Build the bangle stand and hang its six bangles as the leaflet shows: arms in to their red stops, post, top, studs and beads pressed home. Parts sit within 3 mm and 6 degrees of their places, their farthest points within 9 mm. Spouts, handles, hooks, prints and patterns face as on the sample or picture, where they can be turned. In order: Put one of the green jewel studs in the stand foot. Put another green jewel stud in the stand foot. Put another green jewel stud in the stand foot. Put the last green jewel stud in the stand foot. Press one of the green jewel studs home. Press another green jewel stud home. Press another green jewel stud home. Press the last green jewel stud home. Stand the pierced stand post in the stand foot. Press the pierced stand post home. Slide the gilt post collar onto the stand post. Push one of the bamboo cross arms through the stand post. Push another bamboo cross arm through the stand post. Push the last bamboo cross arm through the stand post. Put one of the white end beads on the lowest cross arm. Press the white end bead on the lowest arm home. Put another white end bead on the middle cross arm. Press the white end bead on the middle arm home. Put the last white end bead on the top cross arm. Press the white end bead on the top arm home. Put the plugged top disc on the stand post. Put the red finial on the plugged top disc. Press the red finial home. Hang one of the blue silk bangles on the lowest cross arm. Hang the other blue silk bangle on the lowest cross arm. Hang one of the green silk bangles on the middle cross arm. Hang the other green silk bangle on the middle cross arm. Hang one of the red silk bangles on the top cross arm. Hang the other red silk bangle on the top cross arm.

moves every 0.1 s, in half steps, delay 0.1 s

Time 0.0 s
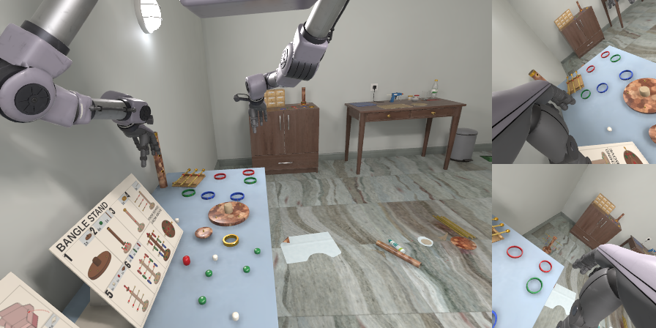C521 R502577551500600500502500600096t515488623i526605624m505606625r484606622l460602603e537508455 L411576467500600500498500400096t515512623i526395624m505394625r484394622l460398603e404507364

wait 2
Lr501511501l500502501
Lr504542494l505524507
Lr505563467l511553495
Lr504551447l512561467
Lr501523457l507539453
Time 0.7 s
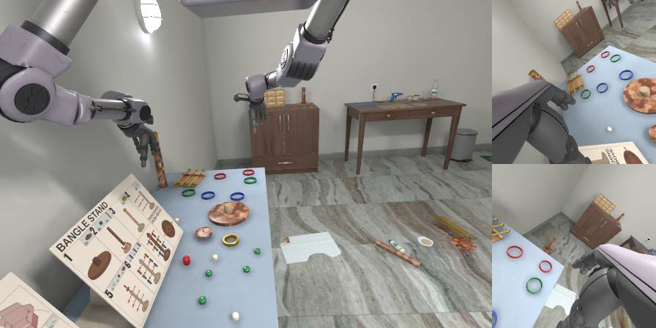C521 R502577551500600500502500600096t515488623i526605624m505606625r484606622l460602603e537508455 L411576467500600500498500400096t515512623i526395624m505394625r489449604l469438606e404507364

Lr500504478l502511465
Lr500501493l499498485
Lr500500495l500499494
R503500501
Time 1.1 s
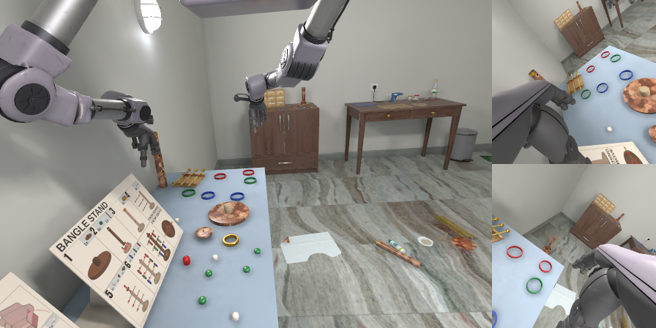C521 R502577551500600500502500600096t515488623i526605624m505606625r484606622l460602603e537508455 L411576467500600500498500400096t515512623i526395624m505394625r489461569l473462563e404507364

R509500505504502498500
R523502512509506496500
R538502519515510494500
R552500526521512493500
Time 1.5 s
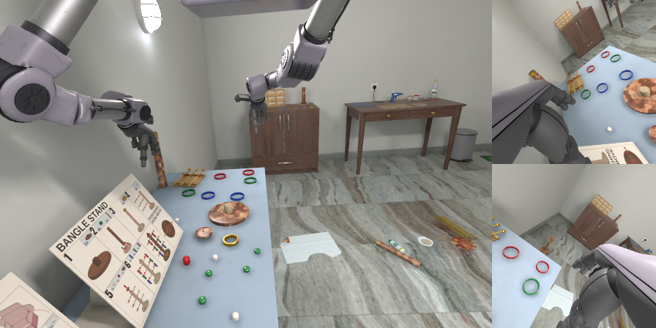C521 R506577554502600504505495600096t515488623i526605624m505606625r484606622l460602603e538509454 L411576467500600500498500400096t515512623i526395624m505394625r489460567l473463560e404507364

R565498531527514491500
R577494533533514490500
R587486537540512487500
R590482534544508486500
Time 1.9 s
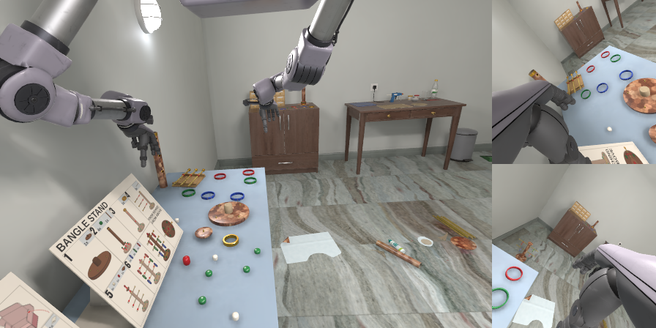C521 R521576561510596525513474596096t515488623i526605624m505606625r484606622l460602603e543514450 L411576467500600500498500400096t515512623i526395624m505394625r489460567l473463560e404507364

R590472529547504487500
R590466523548498486500
R584460514548490486500
R570454505545480488500
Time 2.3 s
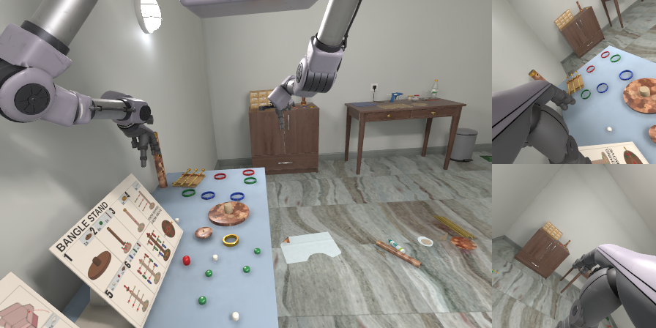C521 R541569569519581556510441581096t515488623i526605624m505606625r484606622l460602603e550519444 L411576467500600500498500400096t515512623i526395624m505394625r489460567l473463560e404507364

R551450498540472492500
R530444494536464498500e532520469
R507438495526460506500e526514478
R489438494514458513500e521506487
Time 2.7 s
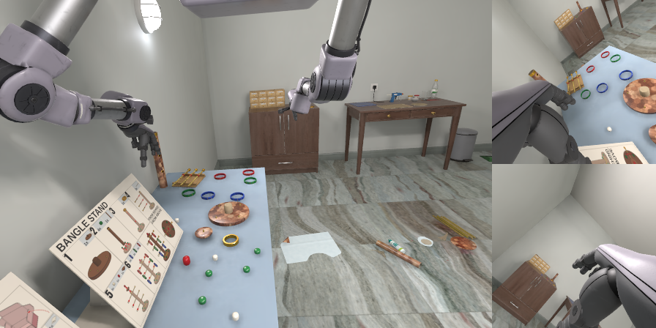C521 R549557569505561579491421561096t515488623i526605624m505606625r484606622l460602603e557524437 L411576467500600500498500400096t515512623i526395624m505394625r489460567l473463560e404507364

R480440493503458518500
R480450489493462520500
R485458485486464519500
R491470480478470516500
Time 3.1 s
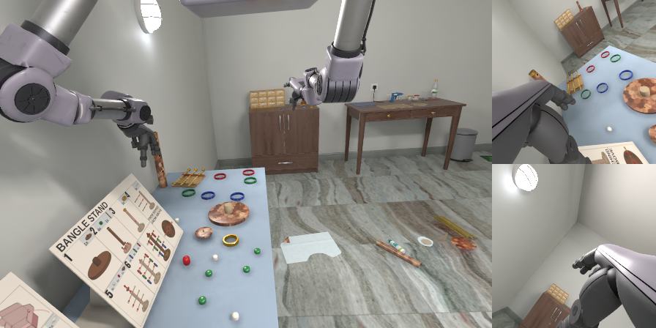C521 R544545567474559576484419557096t515488623i526605624m505606625r484606622l460602603e560524437 L411576467500600500498500400096t515512623i526395624m505394625r489460567l473463560e404507364

R499476477469476515500
R507484475464484513500
R516490476463492509500
R522492475462498507500
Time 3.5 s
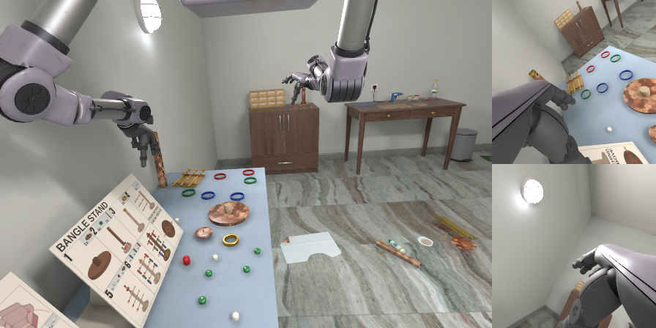C521 R544541561457571556481432571096t515488623i526605624m505606625r484606622l460602603e563524437 L411576467500600500498500400096t515512623i526395624m505394625r489460567l473463560e404507364

R529492477461504506500
R532494478463508505500
R533494480467512505500
R533494482471516504500
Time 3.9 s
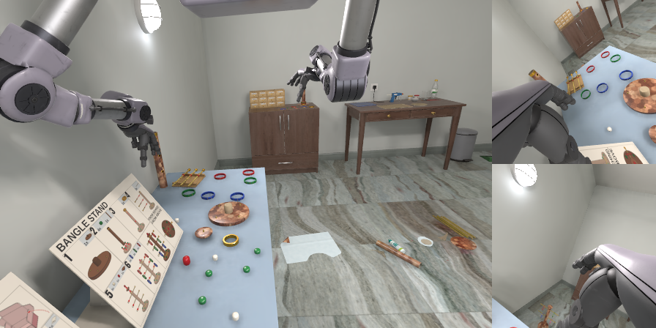C521 R550540555456582536486454588096t515488623i526605624m505606625r484606622l460602603e565523438 L411576467500600500498500400096t515512623i526395624m505394625r489460567l473463560e404507364

R531494485475516502500
R527494486479514502500
R521496489486512502500
R516496491489510500500
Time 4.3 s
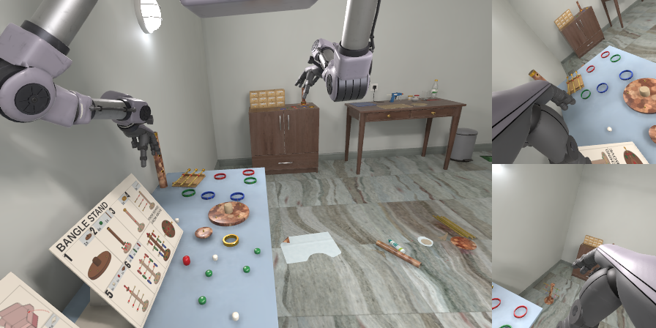C521 R557539552457586526497470595096t515488623i526605624m505606625r484606622l460602603e566523438 L411576467500600500498500400096t515512623i526395624m505394625r489460567l473463560e404507364

R509498496494506500500
hold
R502500499
R500500500499500498500
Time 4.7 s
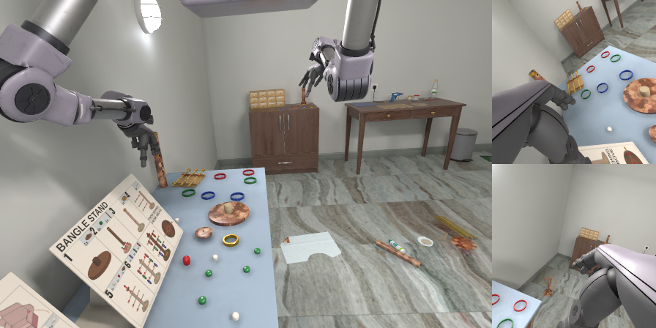C521 R558539551458587524501474596096t515488623i526605624m505606625r484606622l460602603e566523438 L411576467500600500498500400096t515512623i526395624m505394625r489460567l473463560e404507364

hold
Lt500499500i500501500m500501500
L493514494t500496501i500504501m500504500
L485532485t500493501i499507501m500508500
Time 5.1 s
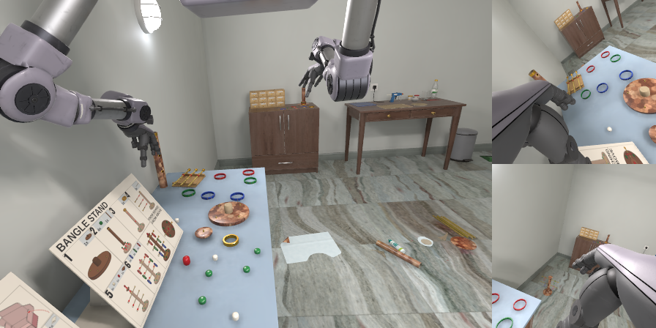C521 R558539551458588524501474597096t515488623i526605624m505606625r484606622l460602603e566523438 L411576467500600500498500400096t515511623i526396625m505394625r489460567l473463560e404507364

L481542480t500491501i499509501m500510500
L480544478t500490500i499510500m500511500
L485532485t500489500i499510500m500511500
L493514494t500489500i499510500m500511500
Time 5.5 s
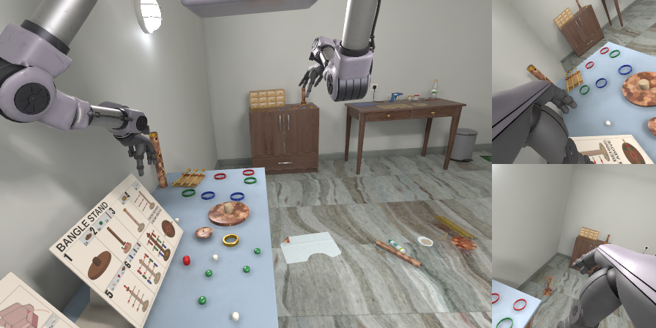C521 R558539551458588524501474597096t515488623i526605624m505606625r484606622l460602603e566523438 L407585463500600500498500400079t515500624i525407626m505406625r489460567l473463560e405507363

R500500500 Lt500489500i499510500m500511500
Lt500489500i499511500m500511500
Lt500489500i499510500m500511500
Lt500490500i499510500m500511500 B500498502
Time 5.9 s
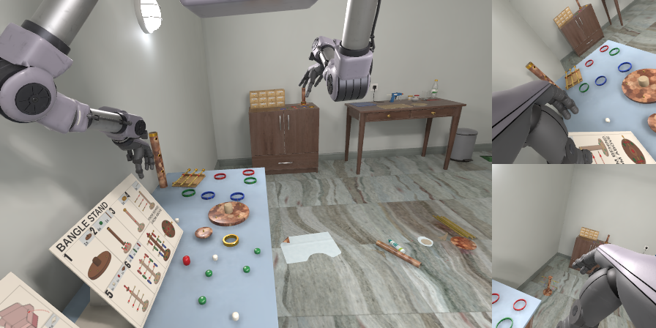C521 R558539551458588524501474597096t515488623i526605624m505606625r484606622l460602603e566523438 L407586462500600500498500400052t515487624i523420626m505420625r489460567l473463560e405507363

Lt500491500i499505500m500505500 B499491508
Lt500498500i500505500m500504500 B498480519
Lt500497500 B498469531
Lt500496499i500505499m500504499r500500499l500500499 B498458542
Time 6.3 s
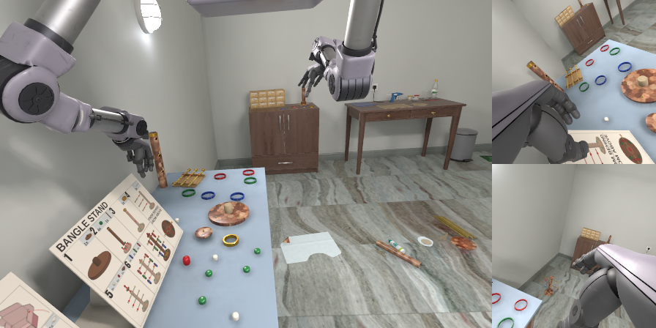C521 R558539552458588523497474597096t515488623i526605624m505606625r484606622l460602603e571523441 L409585458500600500502500400036t515479624i523428626m505428625r489460567l473463560e414507357

Lt500501500i500501500m500501500 B497449550
Lt500499500 B497441558
B497437562
Lt500499500l500500501 B498435563
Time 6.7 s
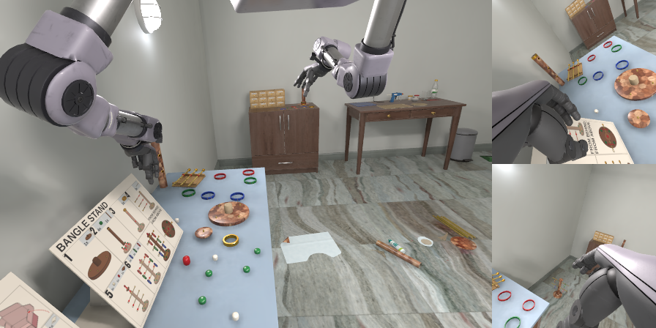C521 R555539557455588516482474595096t515488623i526605624m505606625r484606622l460602603e586523450 L423586441500600500518500402032t515477624i523430626m505430625r489460566l473463559e446507341

L500500500 B498435564
B498435564
B498439560
B498446554
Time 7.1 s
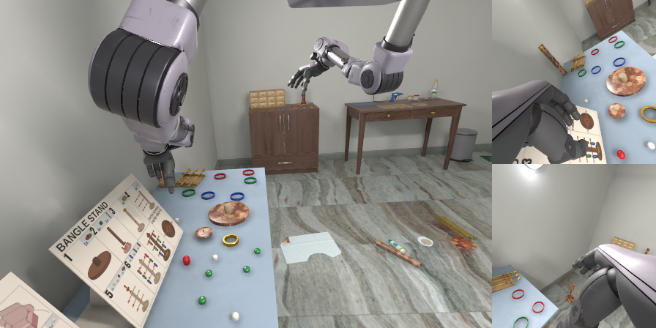C521 R551539563453588507465474590096t515488623i526605624m505606625r484606622l460602603e601523464 L443586424500600500536500407032t515477624i523430626m505430625r489460566l473463560e483507330

B498454546
B498464536
B498475525
B499487513
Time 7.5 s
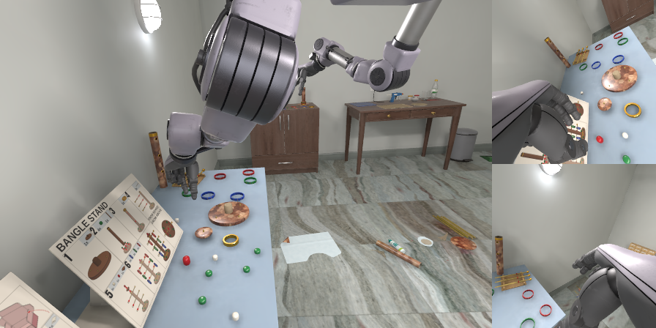C521 R547539567452588501453474585096t515488623i526605624m505606625r484606622l460602603e609523473 L458586415500600500548500412032t515477624i523430626m505430625r489460566l473463560e507507327

hold
hold
hold
hold
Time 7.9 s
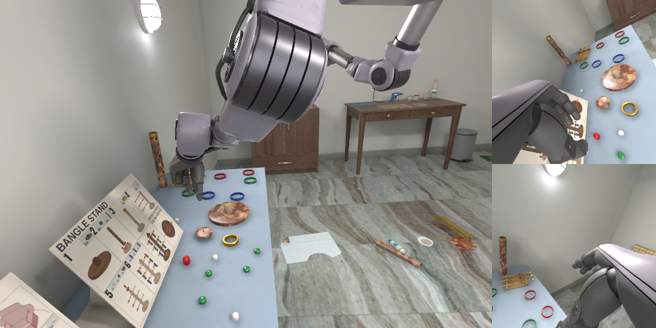C521 R546539567452588500452474584096t515488623i526605624m505606625r484606622l460602603e609523474 L459586415500600500549500413032t515477624i523430626m505430625r489460566l473463560e508507327

hold
hold
R500502500 L500502500
R500510500e500510500 L500510500e500510500
R500520500e500520500 L500520500e500520500
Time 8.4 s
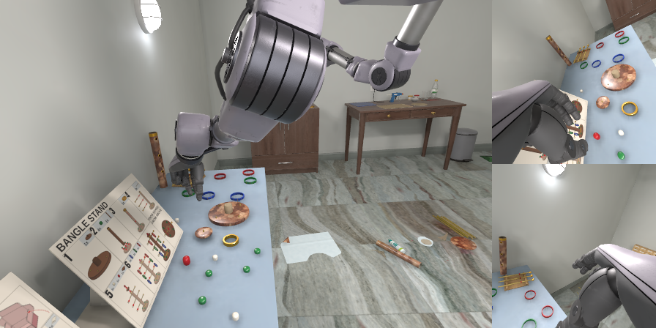C521 R546540567452588500452474584096t515488623i526605624m505606625r484606622l460602603e609524474 L459586415500600500549500413032t515477624i523430626m505430625r489460566l473463560e509508328

R500530500e500532500 L500530500e499530498
R500538500e500538500 L500538500e500538500
R500546500e500542500 L500546500e503544503
R500552500e501542497 L500552500e507548506
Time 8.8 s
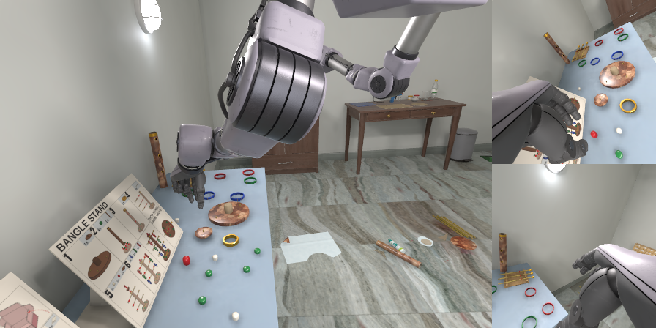C521 R546548567452588500452474584096t515488623i526605624m505606625r484606622l460602603e609531474 L460595415500600500549500413032t515477624i523430626m505430625r489460566l473463560e509516328

R500546500e501540497 L500546500e503544503
R500540500e500540500 L500540500e500540500
R500540500e500542500 L500540500e499540498
R500540500e500542500 L500540500e500542500
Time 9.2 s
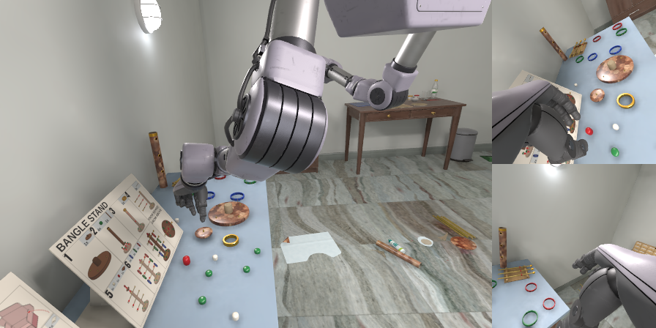C521 R546558567452588500452474584096t515488623i526605624m505606625r484606622l460602603e610540473 L460604414500600500549500413032t515477624i523430626m505430625r489460566l473463560e510525328

R500540500e500542500 L500540500e499540498
R500540500e500542500 L500540500e500540500
R500542500e500542500 L500542500e501542502
R500540500e500540500 L500540500e500542500
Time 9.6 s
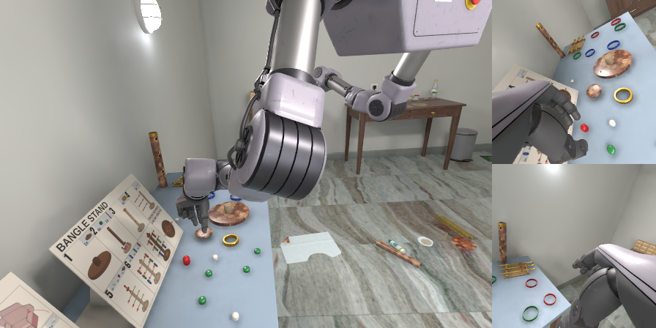C521 R546567567452588500452474584096t515488623i526605624m505606625r484606622l460602603e610549473 L460613414500600500549500413032t515477624i523430626m505430625r489460566l473463560e510535328

R500538500e500540500 L500538500e497540499
R500540500e500542500 L500540500e500540500
R500542500e500542500 L500542500e500542500
R500542500e500542500 L500542500e500542500
